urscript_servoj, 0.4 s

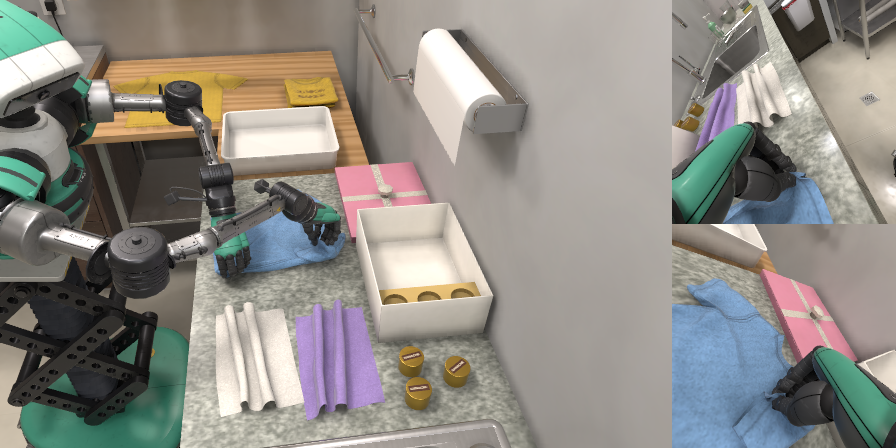R joints 92 32 -91 73 89 -47 -3, 644 -74 33, 0 1 -100, 73 69 1, 0, tips 15 40 125, 21 51 126, 4 47 125, -12 47 122, -28 49 109. L joints 90 14 -91 93 83 -53 -2, 426 -148 26, -2 5 -100, -16 99 5, 0, tips 15 -39 125, 22 -51 126, 4 -48 126, -12 -47 122, -27 -49 109. Torso joints 231. Base. Camera 546 -1044 890, 11 76 -64, 99 -14 0
servoj([1.6083, 0.5563, -1.5902, 1.2697, 1.5453, -0.8221, -0.0560]) # right
rq_move(255) # right
set_thumb([0.015, 0.040, 0.125]) # right
set_index([0.021, 0.051, 0.126]) # right
set_middle([0.004, 0.047, 0.125]) # right
set_ring([-0.012, 0.047, 0.122]) # right
set_little([-0.028, 0.049, 0.109]) # right
servoj([1.5685, 0.2484, -1.5943, 1.6278, 1.4547, -0.9247, -0.0284]) # left
rq_move(255) # left
set_thumb([0.015, -0.039, 0.125]) # left
set_index([0.022, -0.051, 0.126]) # left
set_middle([0.004, -0.048, 0.126]) # left
set_ring([-0.012, -0.047, 0.122]) # left
set_little([-0.027, -0.049, 0.109]) # left
set_torso([0.231])
set_base([0.000, 0.000, 0.0000])

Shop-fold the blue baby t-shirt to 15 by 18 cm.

servoj([1.6219, 0.5413, -1.5813, 1.2621, 1.5458, -0.8411, -0.0471]) # right
set_thumb([0.022, 0.085, 0.096]) # right
set_index([0.018, 0.024, 0.111]) # right
set_middle([0.006, 0.035, 0.117]) # right
set_ring([-0.012, 0.048, 0.122]) # right
set_little([-0.027, 0.049, 0.109]) # right
servoj([1.5389, 0.3318, -1.5681, 1.7093, 1.4295, -0.8469, -0.0355]) # left
set_thumb([0.022, -0.085, 0.096]) # left
set_index([0.018, -0.023, 0.111]) # left
set_middle([0.005, -0.035, 0.118]) # left
set_little([-0.027, -0.050, 0.109]) # left
